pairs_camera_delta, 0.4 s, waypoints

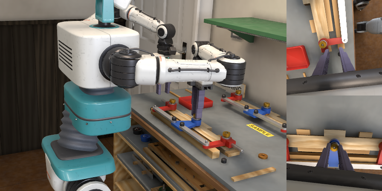R 211 72 1495, -3 95 32, 34 31 -89, 24. L 86 -20 1646, -4 95 31, -90 11 -43, 32. Base. Camera 623, 3 -95 -32

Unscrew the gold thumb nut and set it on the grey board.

R: position x=+0 y=+0 z=+1 rotation rx=+1.7 ry=-52.7 rz=-17.8 grip=-24 | L: position x=+0 y=+0 z=+1 rotation rx=+0.1 ry=+0.0 rz=-0.6 | base forward=+0 left=+0 turn_left=+0.0
